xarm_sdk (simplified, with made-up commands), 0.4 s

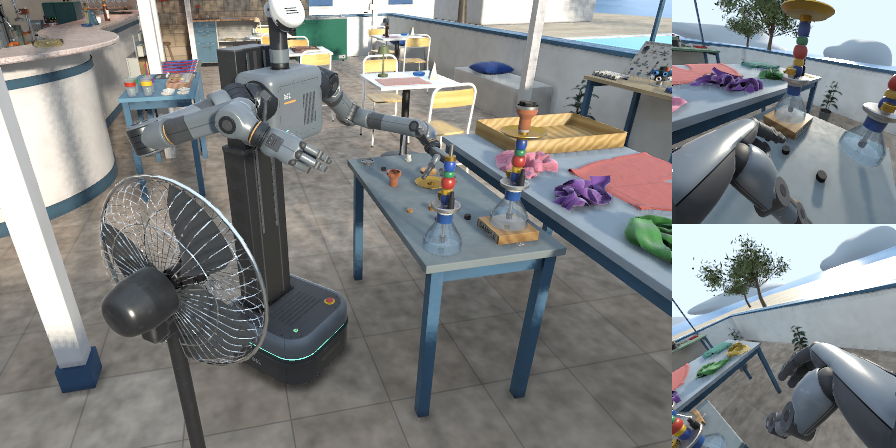R 477 -373 1110, 34 74 -58, 91 -42 -1, 46, tips 17 15 123, 26 78 125, 6 78 124, -13 40 67. L 506 363 820, 12 -67 -74, -98 -19 2, 72, tips 17 14 122, 29 -106 124, 6 -44 79, -13 -40 68. Base. Camera 1142 -1258 1492, -51 73 -45, 83 56 -1
right.set_servo_cartesian([476.5, -373.0, 1109.7, -179.1, -54.7, 64.3])
right.set_gripper_position(410)
right.move_thumb(16.7, 15.1, 123.4)
right.move_index(26.3, 77.8, 124.9)
right.move_middle(5.6, 78.1, 124.3)
right.move_ring(-13.1, 40.2, 66.9)
left.set_servo_cartesian([505.6, 362.5, 820.4, 178.8, -42.6, -78.4])
left.set_gripper_position(636)
left.move_thumb(17.3, 13.5, 121.7)
left.move_index(29.0, -105.8, 123.6)
left.move_middle(5.6, -43.8, 78.5)
left.move_ring(-13.1, -40.0, 68.1)
base.move(0.0, 0.0, 0.0)

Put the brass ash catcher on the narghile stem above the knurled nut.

right.set_gripper_position(412)
right.move_thumb(17.0, 14.6, 123.5)
right.move_index(25.9, 78.4, 124.2)
right.move_middle(5.6, 78.2, 124.2)
right.move_ring(-13.3, 40.6, 67.0)
left.set_servo_cartesian([491.4, 380.8, 813.7, 179.2, -38.7, -79.4])
left.set_gripper_position(478)
left.move_thumb(17.3, 1.2, 123.8)
left.move_index(27.9, -92.3, 125.5)
left.move_middle(5.6, -43.9, 75.0)
left.move_ring(-13.5, -39.9, 67.6)
